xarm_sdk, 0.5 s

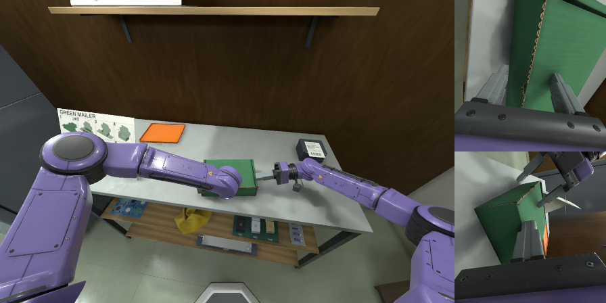R 529 -135 88, -1 97 -23, 0 23 97, 0. L 493 4 67, 49 1 -87, 87 1 49, 68. Base. Head 0 44. Camera 131 0 622, 72 0 -69, 0 -100 0
right.set_servo_cartesian([528.5, -134.6, 87.6, 103.5, -0.1, -179.5])
right.set_gripper_position(0)
left.set_servo_cartesian([492.9, 4.2, 66.9, 150.5, 0.0, 90.9])
left.set_gripper_position(612)
base.move(0.0, 0.0, 0.0)
head.move(0.1, 43.9)

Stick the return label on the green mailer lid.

right.set_servo_cartesian([531.3, -164.6, 142.0, 103.9, -0.1, -179.2])
right.set_gripper_position(362)
left.set_servo_cartesian([511.2, 25.8, 130.4, 162.3, 2.1, 90.6])
left.set_gripper_position(243)
